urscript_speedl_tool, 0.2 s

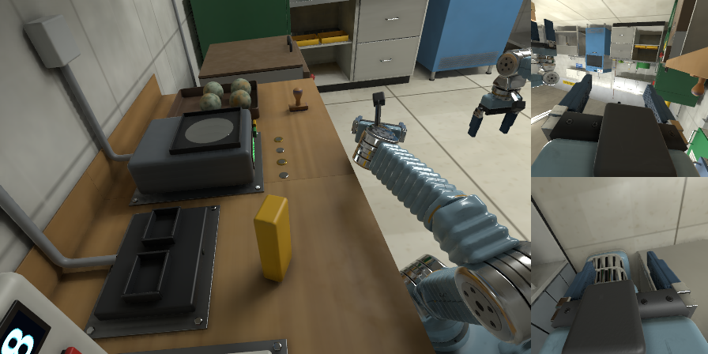R 687 577 864, 0 100 0, 100 0 4, 94. L 263 422 703, 34 29 90, -92 -8 37, 94. Camera 1340, -6 63 78, 99 10 0

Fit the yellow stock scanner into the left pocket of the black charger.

speedl(in_tool([0.000, 0.000, 0.000, 0.00, 0.00, 0.00]), a=5) # right
rq_move(0) # right
speedl(in_tool([-0.025, 0.124, -0.122, -0.50, 0.00, 0.81]), a=5) # left
rq_move(0) # left
